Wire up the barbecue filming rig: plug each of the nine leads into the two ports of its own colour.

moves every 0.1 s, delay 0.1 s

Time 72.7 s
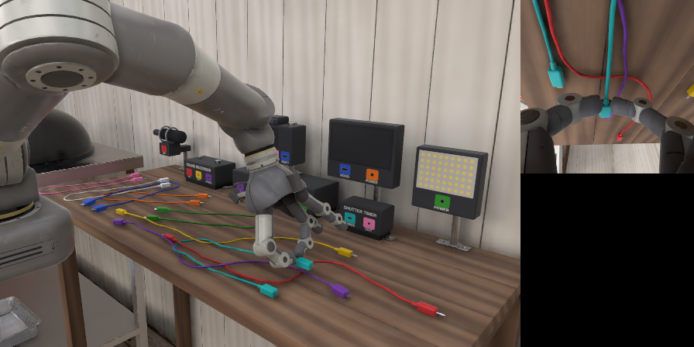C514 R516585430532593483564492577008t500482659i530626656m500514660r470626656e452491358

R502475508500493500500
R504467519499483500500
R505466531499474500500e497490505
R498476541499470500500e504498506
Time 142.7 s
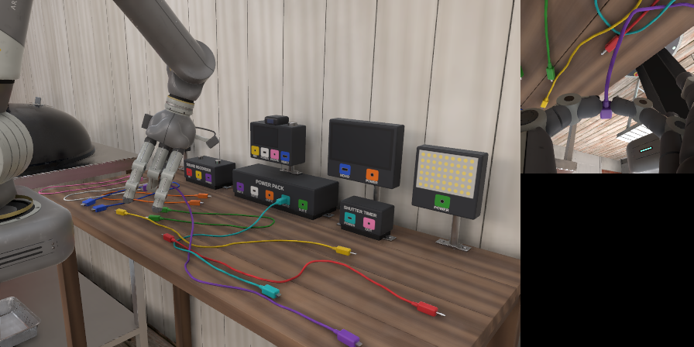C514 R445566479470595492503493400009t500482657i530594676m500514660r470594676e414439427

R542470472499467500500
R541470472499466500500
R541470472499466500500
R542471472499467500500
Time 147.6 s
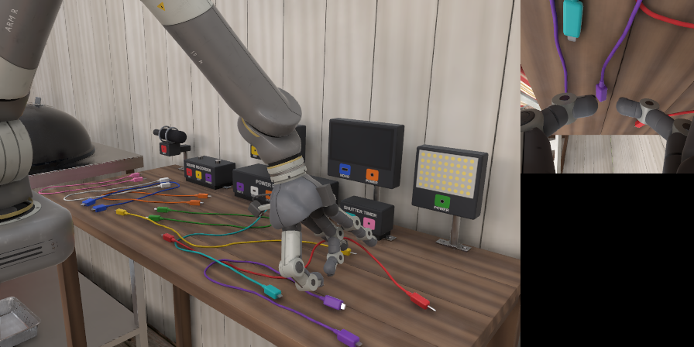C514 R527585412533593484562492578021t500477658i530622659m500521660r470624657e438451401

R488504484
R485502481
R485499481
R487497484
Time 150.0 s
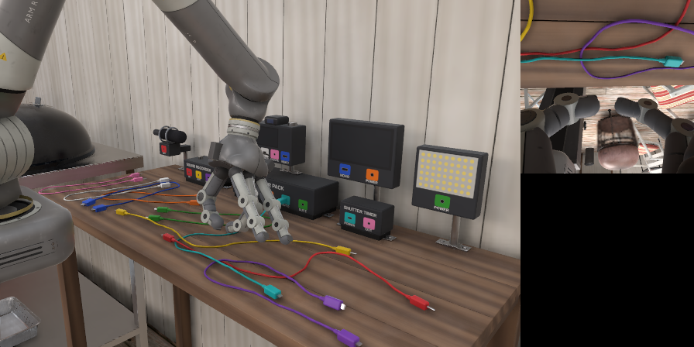C514 R482574440478593471565492425017t500479658i530625657m500519660r470625657e433446420

R475501528501537500500e497498502
R475502528501537500500e493497501
R474504527501536500500
R474505528501536500500
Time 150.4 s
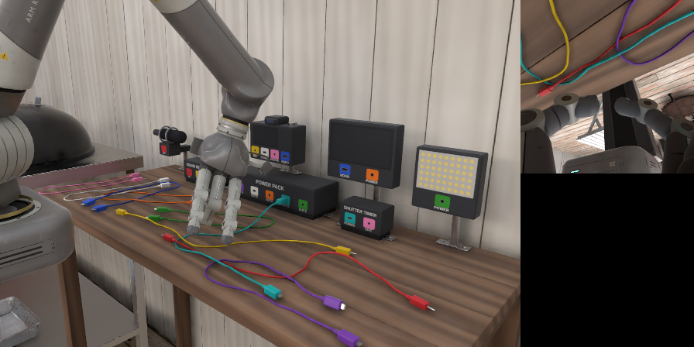C514 R470575453466593487514491401017t500479658i530625657m500519660r470625657e432446421

R474505528501536500500
R474506528501537500500
R475507527501537500500
R476510526501534500500
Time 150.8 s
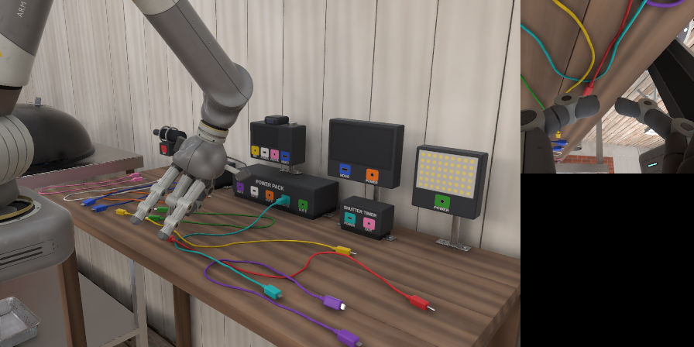C514 R459577466464593507459491409017t500479658i530625657m500519660r470625657e426443423

R484517517501522500500
R494521506501509499500e513504499
R500514501e512504497
R500504500
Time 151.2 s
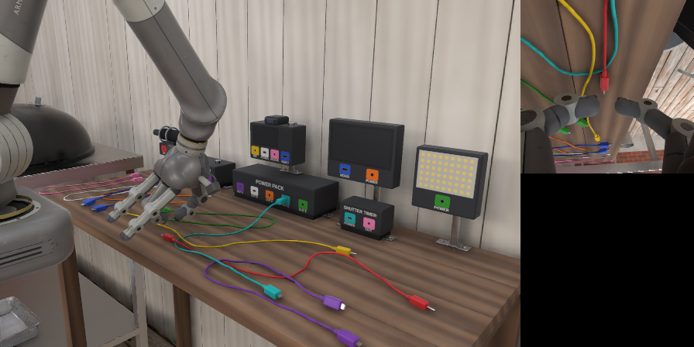C514 R452584475469593519430492429017t500479658i530625657m500519660r470625657e424442424

R499500500500500500500
hold
R500502500499500499500t500499500m500501500
R496508502494498493500
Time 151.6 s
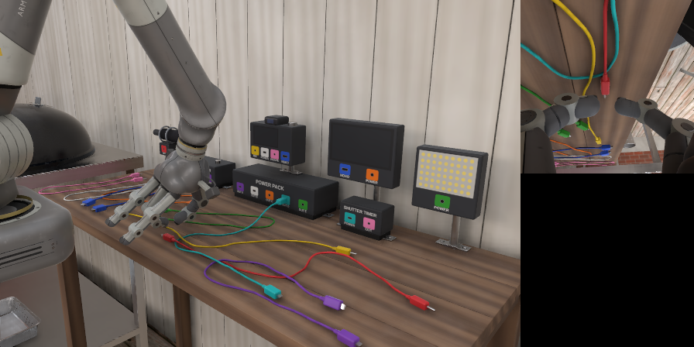C514 R451585475469593520430492429017t500479658i530625657m500519660r470625657e426443423

R493515504489496487500
R493517505490497488500t500499500
R496516504494498492500
R498513501497499496500
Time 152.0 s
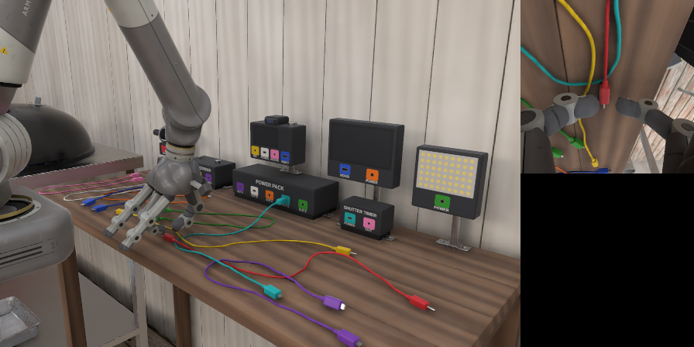C514 R450591476482598507432493427018t500478658i530625657m500520660r470625657e423442430

R500509500
R500505500
hold
hold
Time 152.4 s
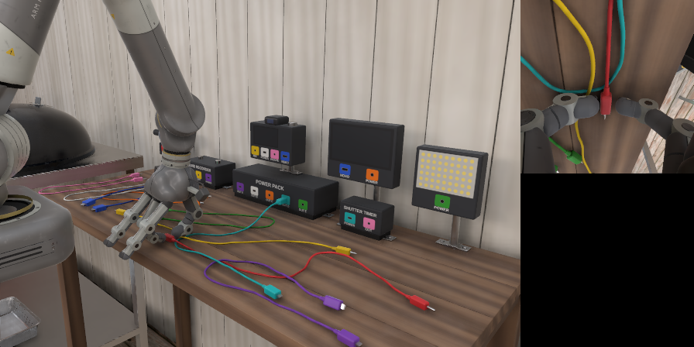C514 R449595476485599505432493427018t500478657i530625657m500520660r470625657e425443432

Rt500503501m500496500
R499501499t500504501m500495500
hold
Rt500504501m500495500
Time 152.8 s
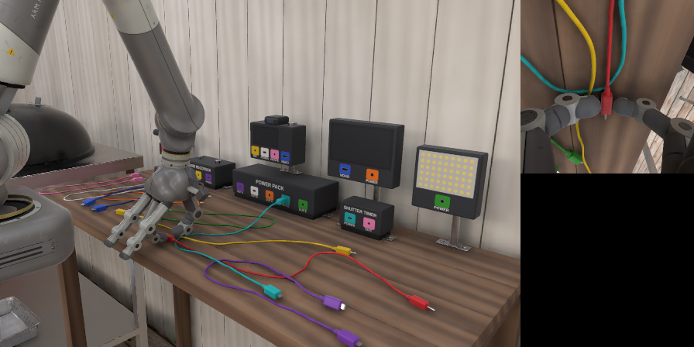C514 R450595476486599505432494427012t500481657i530625657m500516660r470625657e425443432

Rm500495500
Rt500502499i500499501m500495498r500499501
Rt500508496i500495504m500486492r500496503
Rt500513492i500493506m500478486r500492506
R499501499t500514492i500493506m500477486r500492506
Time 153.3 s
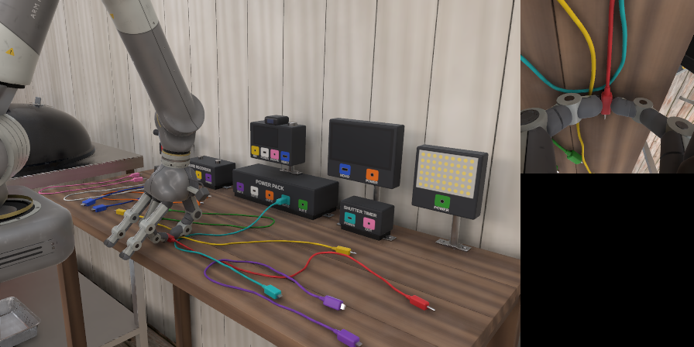C514 R449595476486599505432494427008t500482657i530623658m500514660r470623658e425443432

R499496499i500492506r500492506
R499490500i500492506r500492506
R500482500t500514492i500492506r500492505
R500477500i500492505r500492505
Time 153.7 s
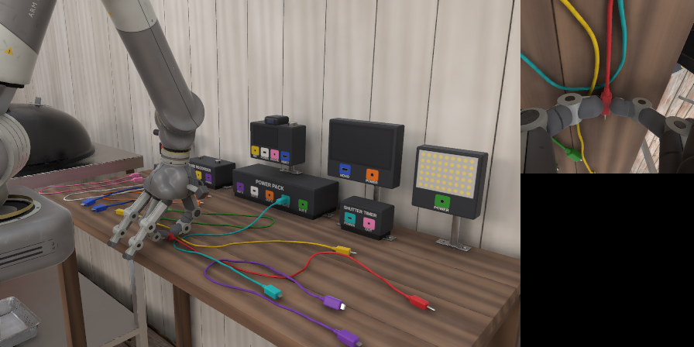C514 R449593476485599505432493427006t500483657i530614666m500513659r470613666e423443432

R500484500i500492505r500492505
Ri500494504r500492505
Ri500493504r500492505
R500500500i500495502r500492504
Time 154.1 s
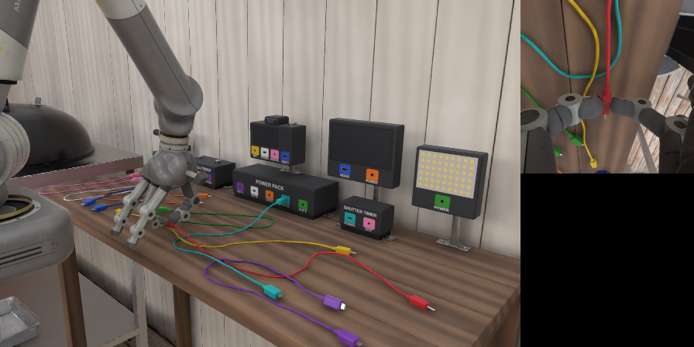C514 R449587476485599505432493427006t500483657i530605672m500513659r470604672e417440430

Ri500498501
R501498500i500497501
R505487498500497500500i500496502r500498501
R511475494500492500500
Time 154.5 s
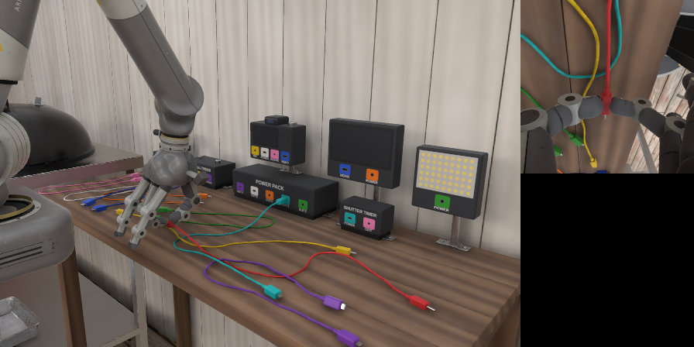C514 R449586476485599505432493427006t500483657i530601674m500513659r470596676e417440430

R523466488500484500500
R536462483500476500500
R542462480499472500500
R542462479499470500500
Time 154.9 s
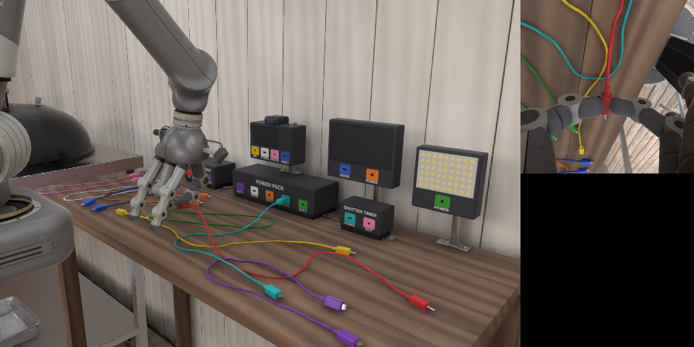C514 R459572471485599502451494413006t500483657i530597676m500513659r470595676e410438427

R543462480500470500500
R543462480500470500500
R543462479499470500500
R543462479499471500500
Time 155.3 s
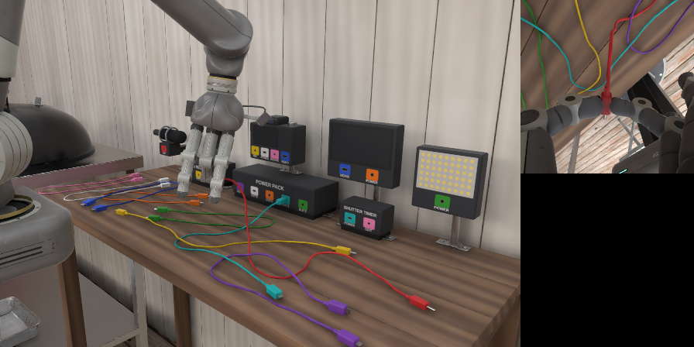C514 R478555462486599495494494400006t500483657i530597676m500513659r470595676e411438425

R543463479499471500500e516504493
R543463479499470500500
R543462479499470500500
R543462480500470500500
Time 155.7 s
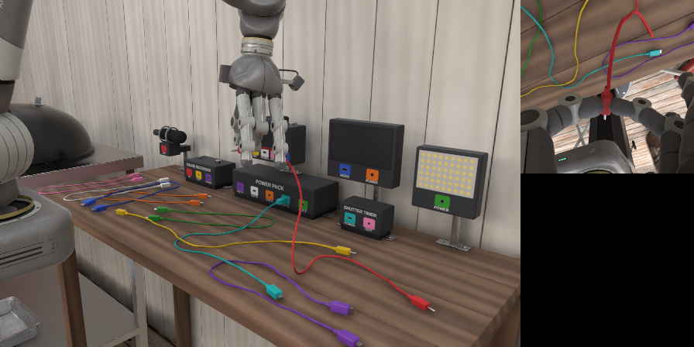C514 R497538452490599489539493408006t500483657i530597676m500513659r470595676e417440422

R544465479500469500500
R544473477499468500500
R540498476499467500500
R534525475500467500500
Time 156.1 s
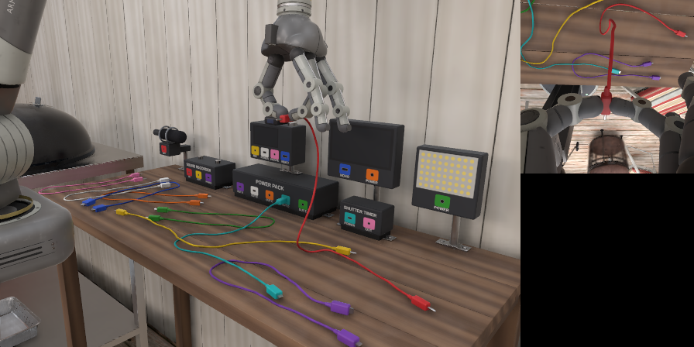C514 R515523442496599485577493436006t500483657i530597676m500513659r470595676e426443420

R529543475500469499500
R525550476500470499500e518509484
R522552478500471499500e519511482
R522552477500472499500
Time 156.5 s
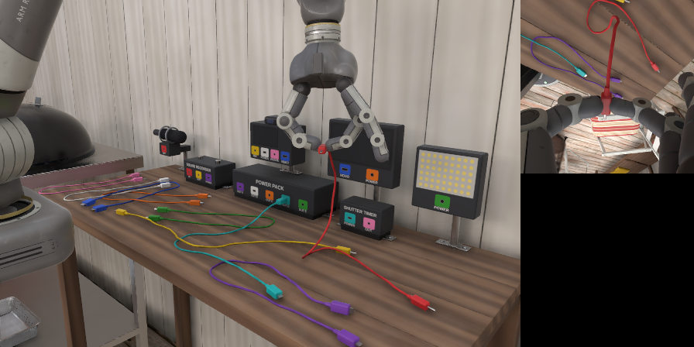C514 R529539431503599485598494479006t500483657i530597676m500513659r470595676e435447415

R522552478500471499500
R522553478500471499500
R522553478501472499500
R521553479501473499500e525524475
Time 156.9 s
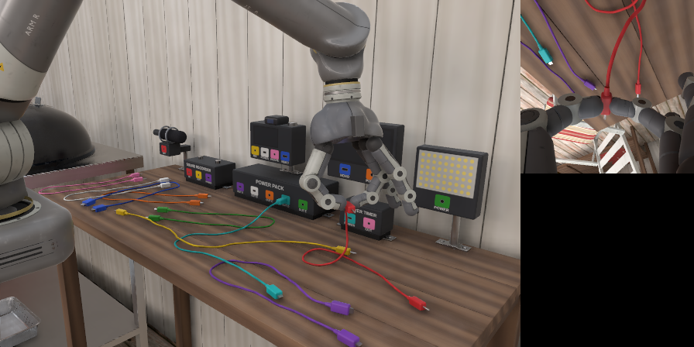C514 R539561421509599487597494523006t500483657i530597676m500513659r470595676e445454407

R519554481500475499500e526527475
R517554483500478499500
R510544491501487499500
R503532498501495499500
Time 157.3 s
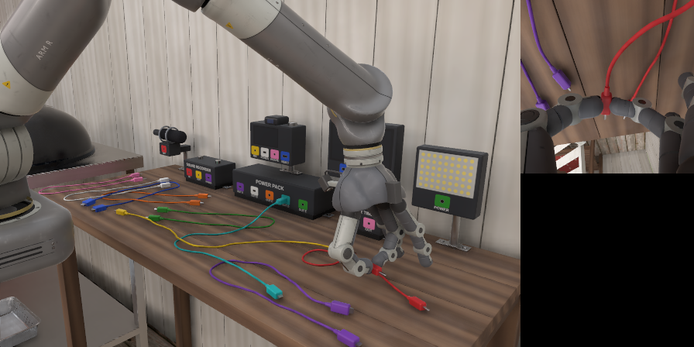C514 R547585412512599492582494557006t500483657i530597676m500513659r470595676e456466397

R500519501
R499511501
hold
hold
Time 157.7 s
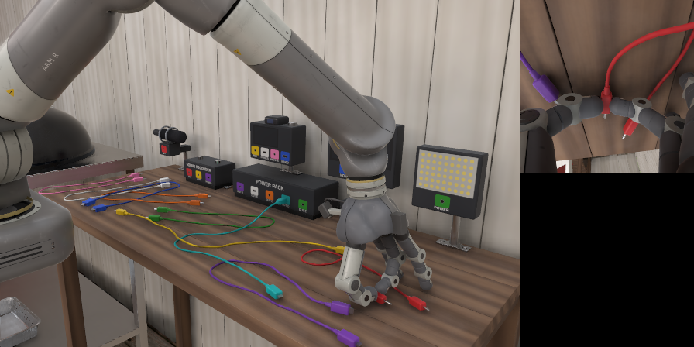C514 R548594411514599494579492561006t500483657i530598675m500513660r470595676e459470395

hold
hold
Rt500507497i500498501m500488494
Rt500500499i500499500m500499500
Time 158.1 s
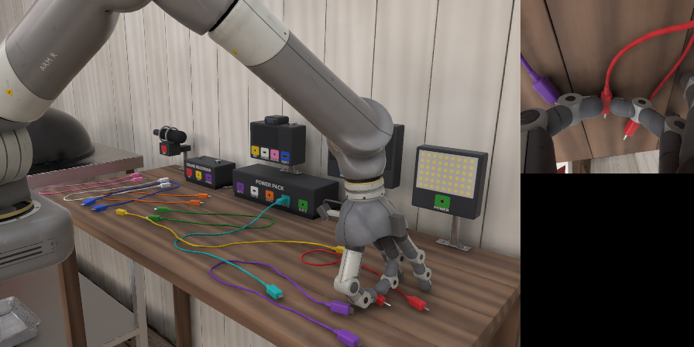C514 R548594411515599495579491561006t500483657i530599675m500513660r470595676e459470394

Rt500498500i500499500m500501500
Rt500497500i500500501m500502500
R500503501498500501500t500496500i500500501m500503499
Rt500494500i500505497m500507499r500508496
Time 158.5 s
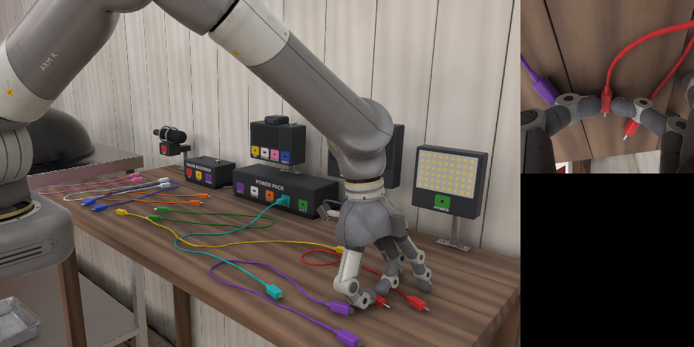C514 R548594411515599495579491561011t500481657i530601674m500515660r470595676e459470394

Ri500508495r500517491
Rt500498500i500517488m500504500r500520488
Ri500516489r500519487
Rt500501501i500517486
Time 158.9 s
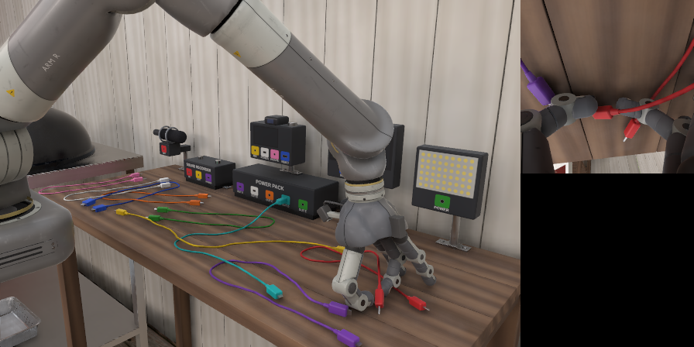C514 R548595412514599494579492561021t500476657i530613666m500521660r470612667e460470395

R500496500i500509493r500509492
R500488500r500505495
R498481502497501498500r500504497
R494478507493501494500
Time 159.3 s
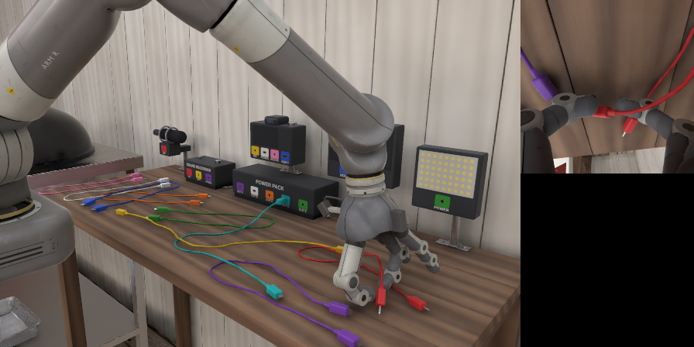C514 R548591411515599493579493561020t500477658i530625656m500521660r470623658e459469396

R493482508490501491500
R496492504488501491500
R499499501491501493500
hold
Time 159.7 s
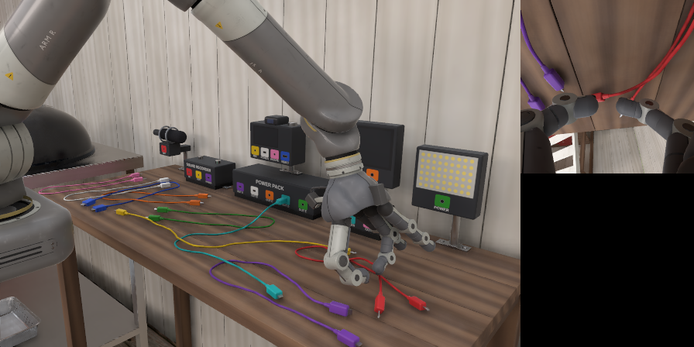C514 R546585414526594478579492561020t500477658i530625656m500521660r470625657e453460406

hold
hold
R501500500
hold
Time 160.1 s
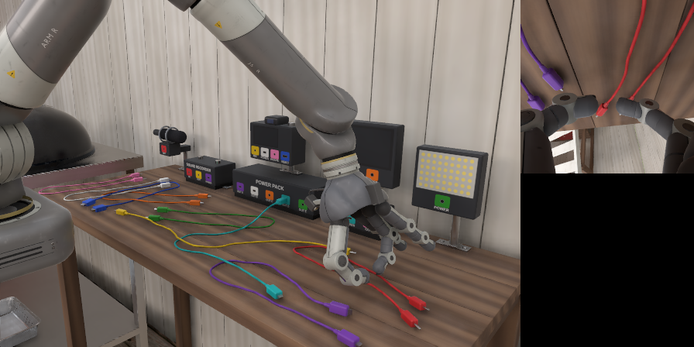C514 R547585413528593476579492560020t500477658i530625656m500521660r470625657e453460409

R500497501500502500500
R499490503500507500500
R500486507501516501500e501500507
R500488511502527501500e508506512
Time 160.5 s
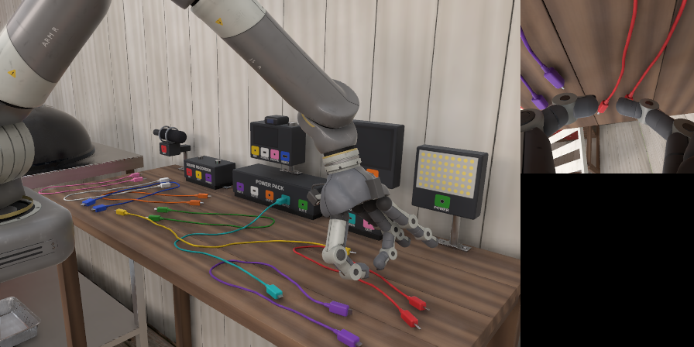C514 R546582414525593474584492554020t500477658i530625657m500521660r470625657e452459410

R500493514502534501500e513511516
R500494516502536501500
R499494515503536501500
R499494515503536501500
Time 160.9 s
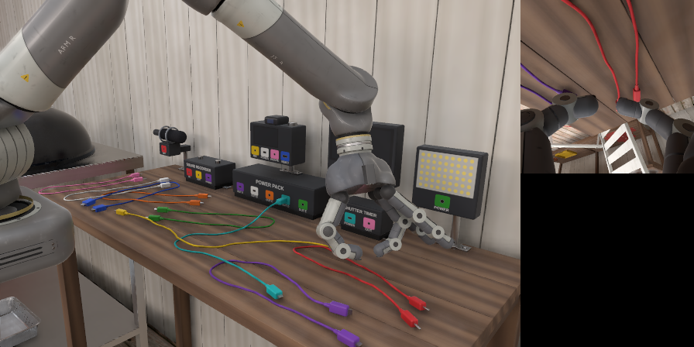C514 R546579420509595469600492504020t500477658i530625657m500521660r470625657e457463416

R499495514503536500500
R500496515502536499500
R500496514502535499500
R499497515503536499500e510512504
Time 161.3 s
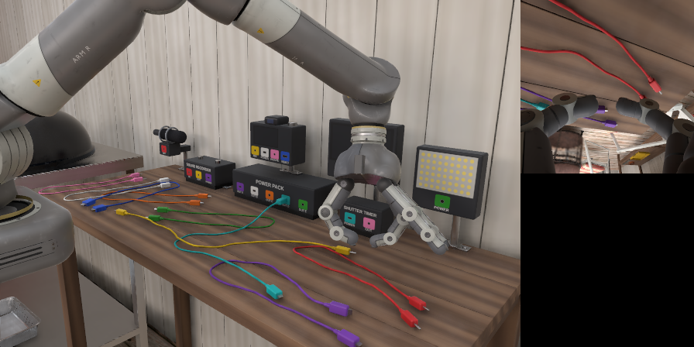C514 R545577427493596473586492450020t500477658i530625657m500521660r470625657e463469422

R499498514503536498500e508510501
R499499513502536498500e506508503
R499499515502536498500e505506504
R499500515501536497500e503503503
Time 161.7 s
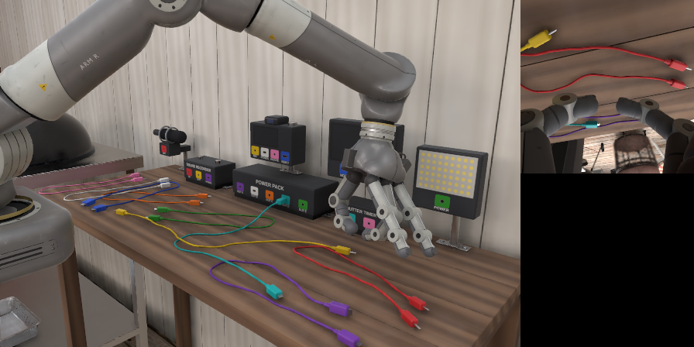C514 R545576434483597484545493411020t500477658i530625657m500521660r470625657e466473424

R499500515501536497500
R499500515501536497500
R499501515500536497500
R499502517499536497500
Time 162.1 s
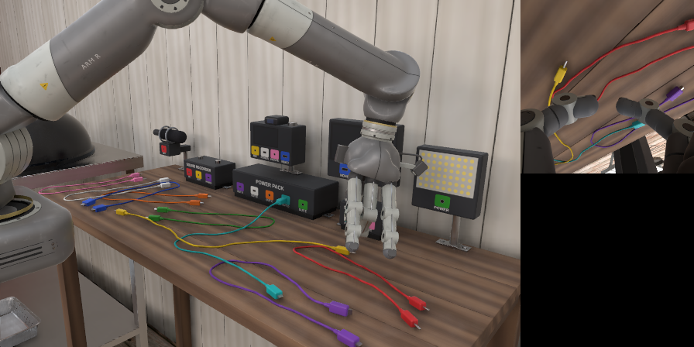C514 R545576441481598495490493401020t500477658i530625657m500521660r470625657e467474426

R499505524499533497500
R498509536500527498500
R498514538500518499500e502505514
R499520524499508499500e505508508
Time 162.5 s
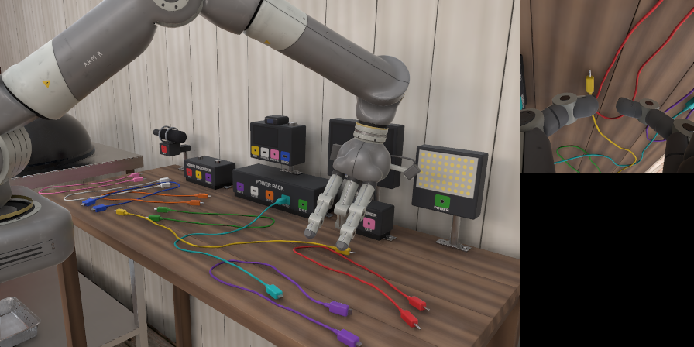C514 R544579454484599502446493416020t500477658i530625657m500521660r470625657e466473431

R500520508
R499511501
hold
R500499500
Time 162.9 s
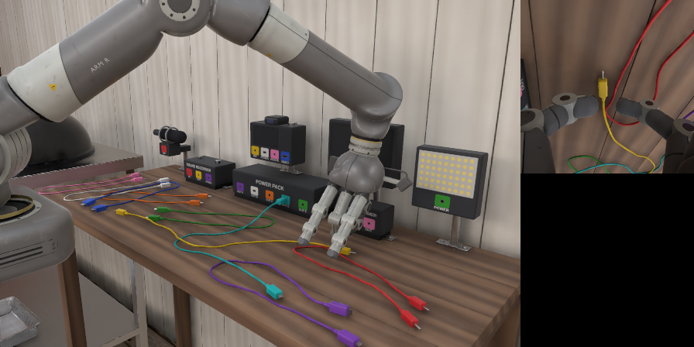C514 R544586458484599502443492418020t500477658i530625657m500521660r470625657e468477433

hold
R500503500500499500500
R499510501500497500500
R499517502500496500500
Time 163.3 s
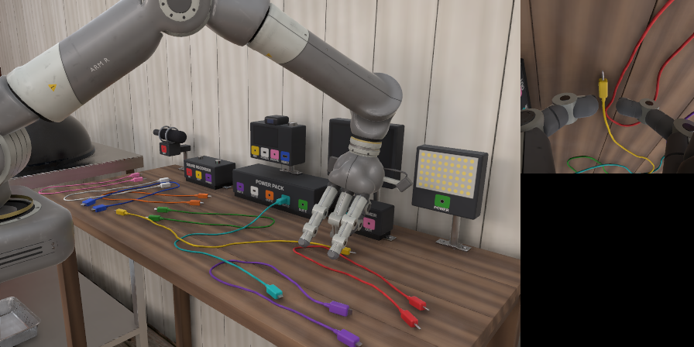C514 R544586458485599502444493418020t500477658i530625657m500521660r470625657e468477433

R500519502500496500500
R499516501
R499511500
R500508500
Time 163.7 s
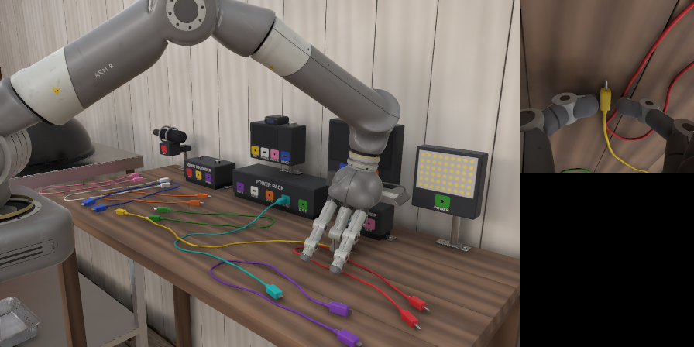C514 R544594459484599501448493415020t500477658i530625657m500521660r470625657e470480434

R500504500
hold
hold
Rt500502500m500498500
Rt500504500m500495500
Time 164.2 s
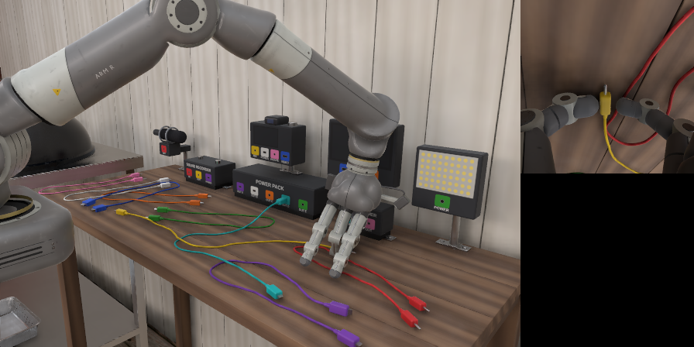C514 R544595459485599501448493415020t500478658i530625657m500521660r470625657e470481434

Rt500504500
Rt500504500m500495500
Rt500504500m500495500
hold
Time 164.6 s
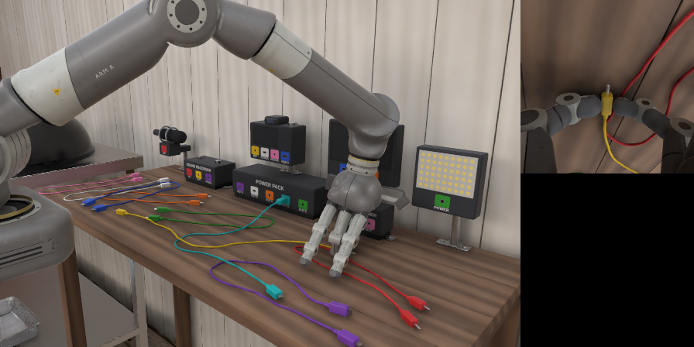C514 R544595458484599501448493415011t500482658i530625657m500516660r470625657e470481434

Rt500501499i500499501m500497499
Rt500506496i500496504m500488494r500497503
Rt500512493i500493506m500480488r500493506
Rt500514492i500491507m500477486r500493506
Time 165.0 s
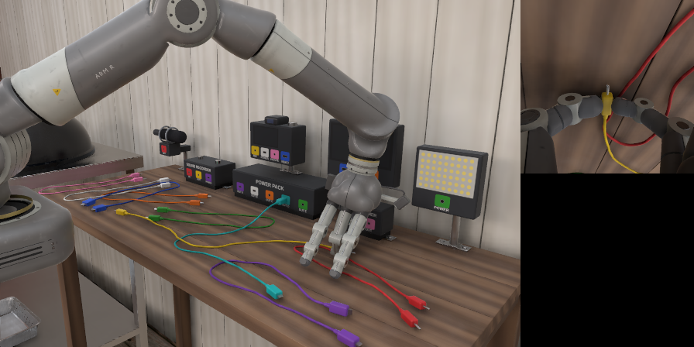C514 R544595458484599501448493415008t500483657i530623658m500514659r470623658e470481434

Ri500490508r500492506
R500496500i500493505r500492506
R500491500i500496503r500492506
R500483500i500497502r500492505
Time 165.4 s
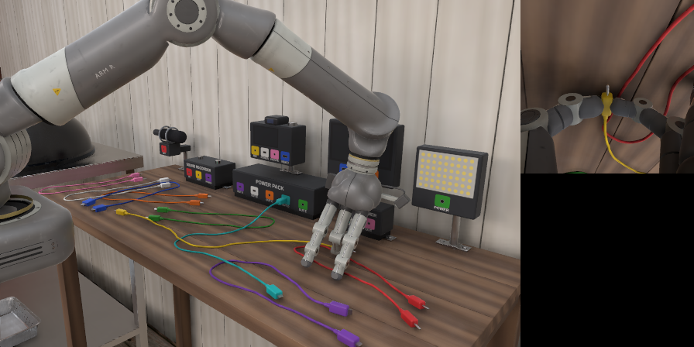C514 R544594459484599501448493415006t500484657i530610669m500513659r470613666e470480434

R500476500i500497502r500492505
R500481500i500498501r500494504
Rr500493504
Ri500498501r500495503
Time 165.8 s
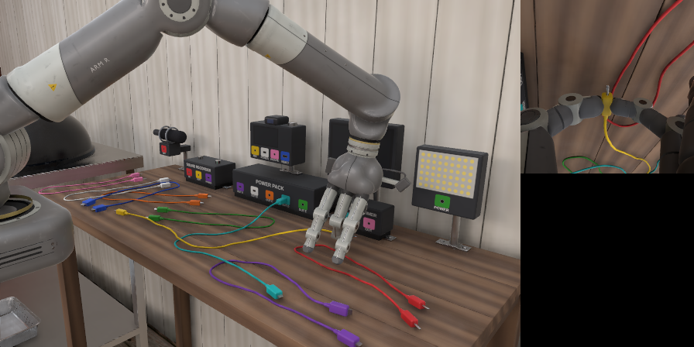C514 R543587459485599501448493415006t500484657i530607671m500513659r470605672e468477434

Ri500496502r500497501
Rr500498501
Ri500496502r500498501
R498495500500498500500i500496502r500497501
R493485502500495500500
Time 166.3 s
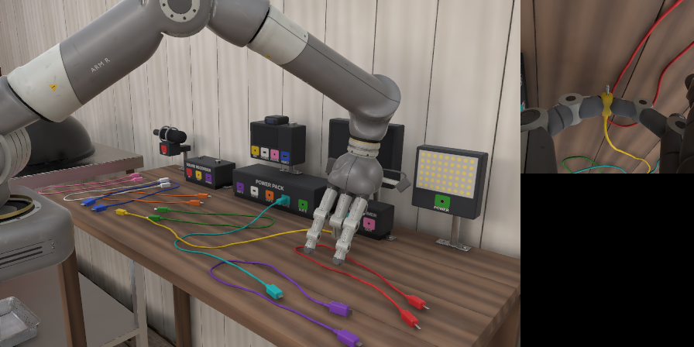C514 R544587459484599501448493415006t500484657i530603673m500513659r470600674e468477434

R482476506500490500500i500496502r500498501
R465475511499481501500i500496502r500497501
R453477515499473501500e469467500
R448479517498470501500e466467499
